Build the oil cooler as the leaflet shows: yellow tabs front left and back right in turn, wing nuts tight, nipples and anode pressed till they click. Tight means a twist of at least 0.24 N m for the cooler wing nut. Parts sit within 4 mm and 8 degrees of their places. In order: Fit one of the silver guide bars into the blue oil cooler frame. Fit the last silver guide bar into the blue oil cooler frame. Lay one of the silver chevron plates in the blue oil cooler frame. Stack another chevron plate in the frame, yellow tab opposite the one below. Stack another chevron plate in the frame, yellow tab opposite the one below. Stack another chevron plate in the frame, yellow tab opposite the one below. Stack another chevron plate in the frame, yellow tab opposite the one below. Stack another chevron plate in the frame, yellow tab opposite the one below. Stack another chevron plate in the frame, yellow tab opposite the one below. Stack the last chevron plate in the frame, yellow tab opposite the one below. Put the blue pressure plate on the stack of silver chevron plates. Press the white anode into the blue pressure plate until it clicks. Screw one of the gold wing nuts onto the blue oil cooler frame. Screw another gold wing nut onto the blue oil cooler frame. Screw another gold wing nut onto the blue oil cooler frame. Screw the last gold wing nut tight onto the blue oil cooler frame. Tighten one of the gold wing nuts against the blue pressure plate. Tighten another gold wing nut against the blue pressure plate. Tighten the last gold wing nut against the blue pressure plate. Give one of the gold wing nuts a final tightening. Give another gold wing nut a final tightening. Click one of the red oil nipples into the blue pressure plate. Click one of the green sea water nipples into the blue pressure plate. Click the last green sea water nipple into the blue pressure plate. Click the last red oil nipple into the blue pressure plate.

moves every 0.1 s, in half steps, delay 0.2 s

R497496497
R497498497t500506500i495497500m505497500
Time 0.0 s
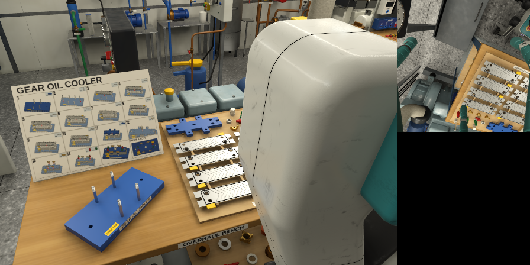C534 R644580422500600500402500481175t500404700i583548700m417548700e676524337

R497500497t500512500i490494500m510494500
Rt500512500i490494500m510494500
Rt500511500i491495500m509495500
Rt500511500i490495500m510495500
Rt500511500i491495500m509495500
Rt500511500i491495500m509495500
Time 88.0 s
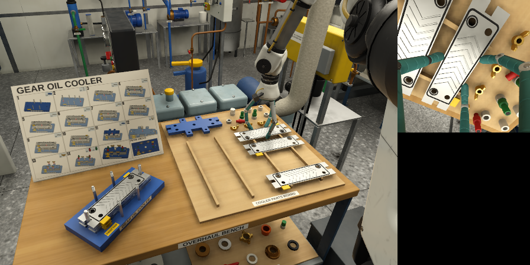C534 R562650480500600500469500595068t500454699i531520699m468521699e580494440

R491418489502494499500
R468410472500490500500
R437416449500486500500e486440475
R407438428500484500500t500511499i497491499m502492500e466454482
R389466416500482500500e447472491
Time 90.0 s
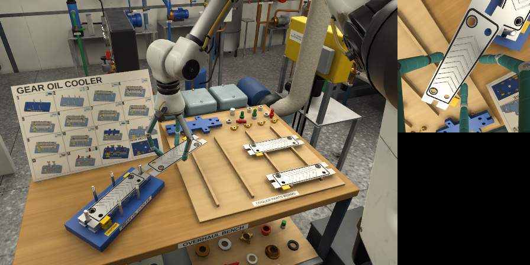C534 R481631421501600501426500568068t500454699i532520699m467520699e543492437

R380496406497482503500
R389496414497484503500
R403498423498486501500
R423500437498490501500
R442502452500492503500
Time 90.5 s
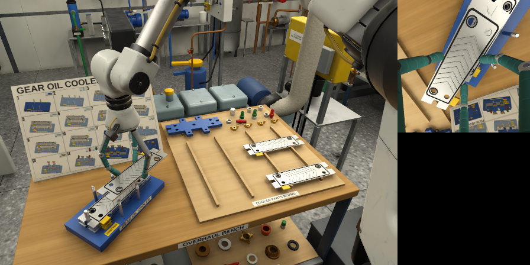C534 R452631399501600501416500555068t500454699i532520699m467520699e514492423

R465502469
R484500485
hold
hold
hold
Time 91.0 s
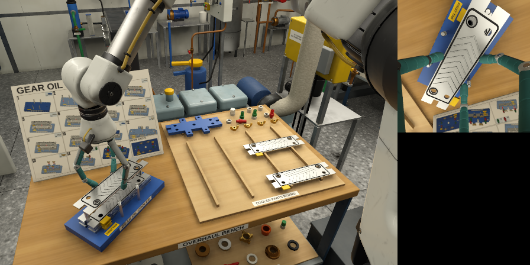C534 R441632391500600501414500551068t500454699i532520699m467520699e503494415

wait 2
R504496499
hold
R504498499
R504498499
hold
R503496497
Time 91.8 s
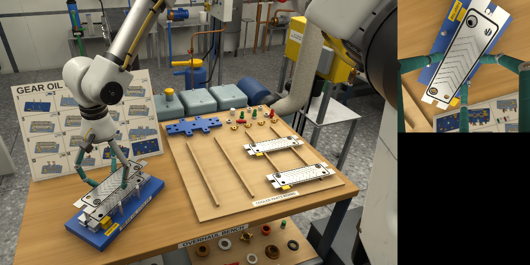C534 R441632391500600500414500551068t500454699i532520699m467520699e504494415

hold
R502500496
R502504496
R502510496
R503514497
R502522499
R502532499e484518490
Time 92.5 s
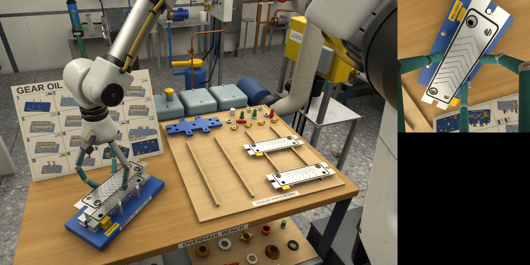C534 R441633391500600500414500551068t500454699i532520699m467520699e503495415

R502540496e470514475
R502538496e463502461
R502526496e468498464
R503512497
hold
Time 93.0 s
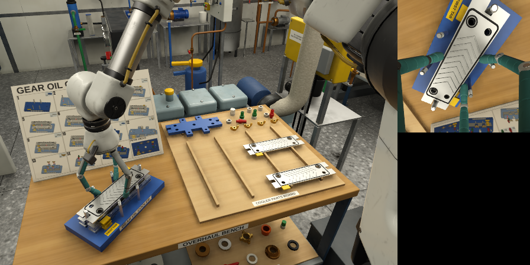C534 R441640391500600500414500551068t500454699i532520699m467520699e498497411

Ri498491499m501492499
hold
hold
Rt500506500i499496500m501496500
R503492497t500501500i500501500m501500500
R503476497t500499500i501501500m499501500e517500520
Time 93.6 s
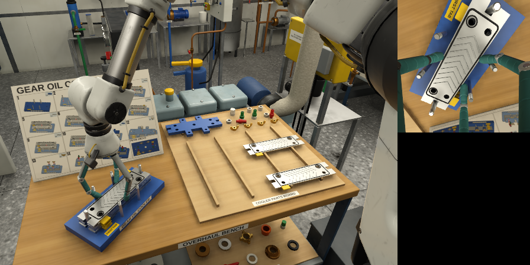C534 R441642391500600500414500551069t500453699i532519699m467519699e496496408

R504456499t500499500i502501500m498501500e532500536
R520438504500502500500t500498500i502500500m497501500e556496557
R540430512500504500500t500497500i503501500m497501500e571484563
R582446526500510500500t500496500i509504500m492504500e588476566
R618466540500516500500t500498500e601476569
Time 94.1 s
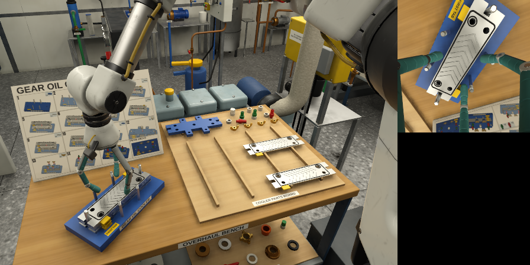C534 R443635392500600500414500551074t500451700i533521699m465521700e501495413

R642486546502520499500t500501500e614484572
R649494548500520500500t500503500e624498572
R650502546502522499500t500502500e637512571
R650506546499524498500e649522566
R650512543500524497500e640516550
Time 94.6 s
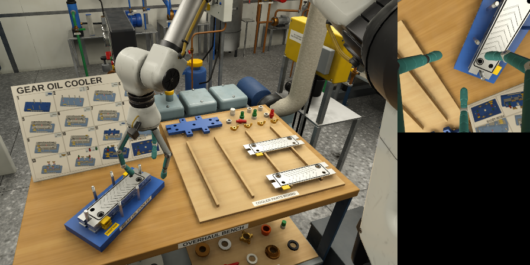C534 R470629402499600501421499562086t500450700i542525699m458525700e525490428

R649518542500524497500e627504532
R649524539502524499500e601486512
R648528538502526499500e584472501
R651530538502526499500e571466493
R652528537500526497500e566468490
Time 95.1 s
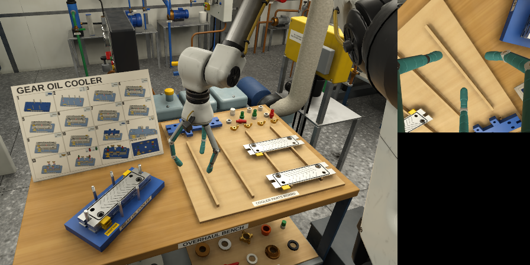C534 R503633412499600500434499575086t500450700i542525699m458525700e555491439

R655524531500526497500e567472489
R659520523500526497500e574476488
R662514514502524499500e583482485
R662510509502524499500e593484482
R661506502500522497500
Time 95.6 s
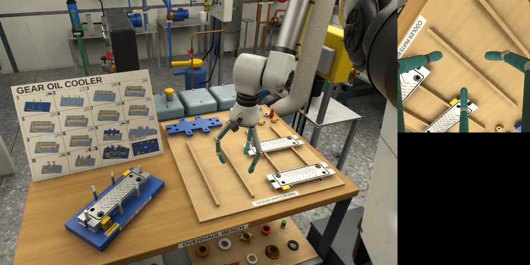C534 R536639420500600500451500587086t500450700i542525699m458525700e572484437

R657504497499520498500
R645502495499518498500
R625502494499514498500
R597502492500510497500
R570500494500506497500
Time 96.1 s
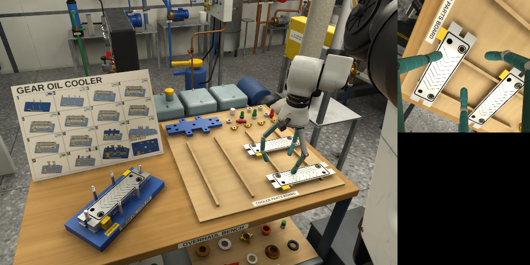C534 R570640421499600500465499594086t500450700i542525699m458525700e595481431

R539500495
R517498498
hold
hold
hold
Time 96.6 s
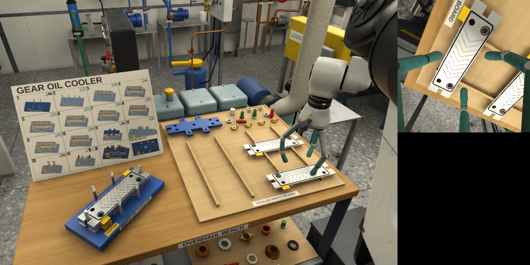C534 R582641420500600500469500595086t500450700i542525699m458525700e606480426

hold
hold
R497500497
R496500498
hold
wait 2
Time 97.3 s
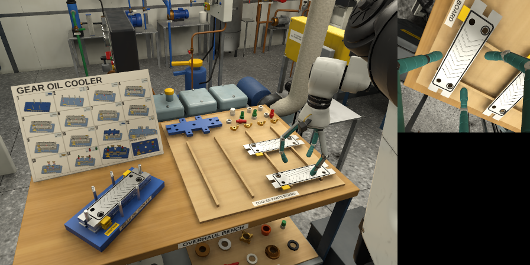C534 R581641421500600500469500595086t500450700i542525699m458525700e605480426

R497516497
R499536496500502500500
R499548496
R499546498
R499530498
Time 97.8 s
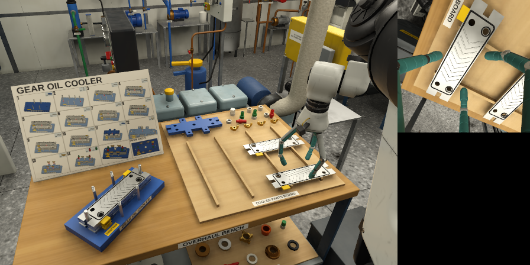C534 R581644420501600500469500595086t500450700i542525699m458525700e605483428

hold
hold
hold
hold
hold
Rt500505500i496497500m504497500
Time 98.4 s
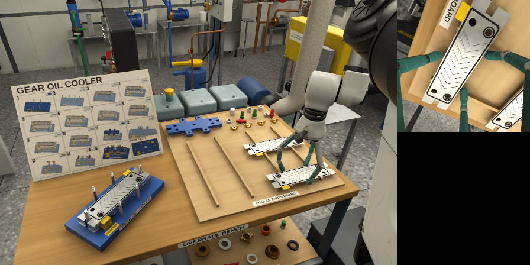C534 R581650420500600500469500595086t500450700i542525699m458525700e606490430

hold
Rt500505500i496497500m504497500
Rt500500499i496497500m504497500
Rm500499500
Ri496497500m499500500
Rt500502500i499499500m502499499
Rt500507500i494496499m508495499
Rt500510499i490494498m512493498
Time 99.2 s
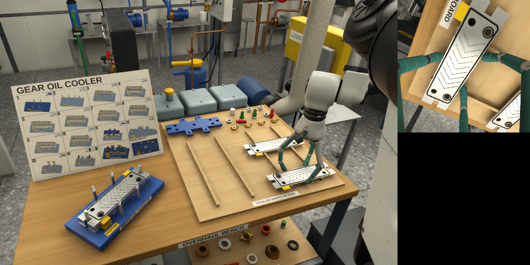C534 R581650420500600500469500595077t500452699i536521699m461522700e606490430

Rm509494499
R499488498t500511499i493493499m507493499
R499470498i496492499m504493499
R486452499i497491499m503492499
R460438498500496500500
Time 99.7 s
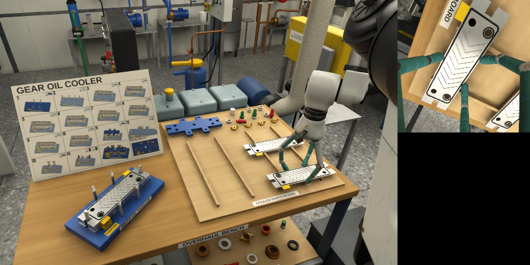C534 R581649421500600500469500595068t500454699i531521699m469521699e606490430

R422444499500492500500
R385466500500486500500
R358488500500482500500e387502538
R347498499498480501500i498491499m502492499e379516538
R344498496500478503500
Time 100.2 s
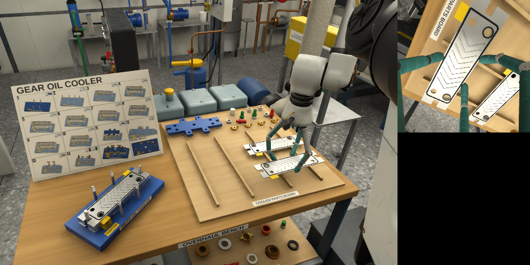C534 R570639421500600500465500594068t500454699i532520699m468520699e596480430

R343492489501478502500
R344486480501476502500t500511499m501492499
R346480473501476502500e402512509
R346474465500474503500e406510503
R350470459500474503500e407508497
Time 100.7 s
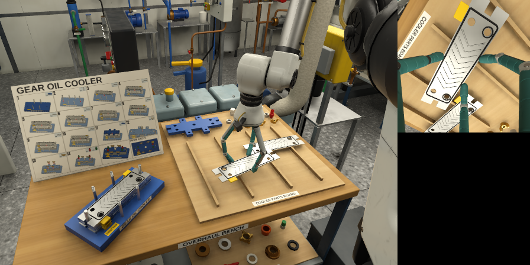C534 R532638420501600500449501586068t500453699i532519699m468519699e571483436

R351468455500474503500e407506491
R353468454500474503500e396502482
R353472451500474503500e383498470
R352478447500474503500e375494458
R352486447500476503500e371498448
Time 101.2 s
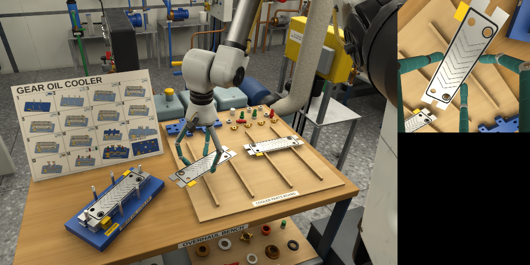C534 R499633411501600500433500574068t500453699i532519699m468519699e549485435

R352490447498476501500e381506447
R355494447498478501500e402532461
R357496447498478501500e413540465
R368496453500480503500
R382496457500484503500
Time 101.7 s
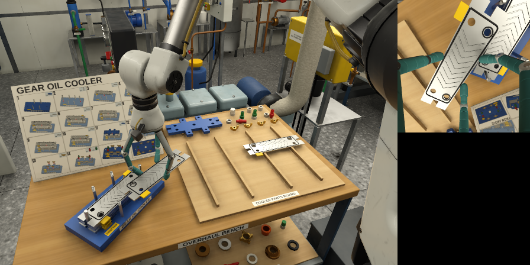C534 R466631400501600500420501560068t500453699i532519699m468519699e520485424

R404500464500488503500
R431502473498492501500
R456502483498494501500
hold
hold
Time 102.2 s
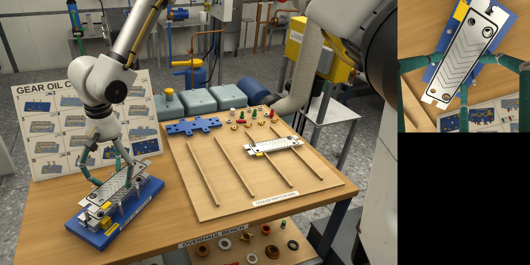C534 R444631392500600500414500552068t500453699i532519699m468519699e504492415

hold
hold
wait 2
R505496496
R506496498
hold
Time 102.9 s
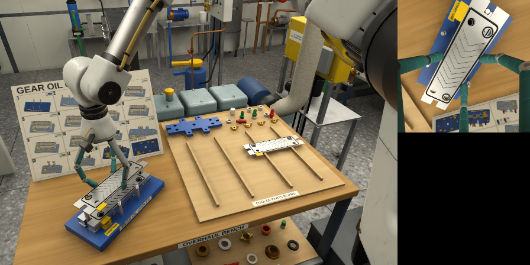C534 R441632391500600499414500551068t500453699i532519699m468519699e503493414

hold
hold
R500502497
R499506496
R499510496
R500514497
